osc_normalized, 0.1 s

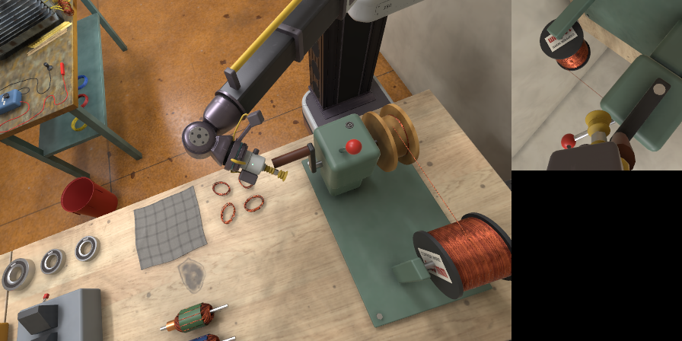R 609 -530 250, 55 72 -43, -62 0 -78, 40. Camera 840 -546 793, -44 -6 -89, 29 93 -21

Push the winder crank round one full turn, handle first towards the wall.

[-0.095, 0.001, -0.002, 0.005, 0.014, -0.007, -1.00]
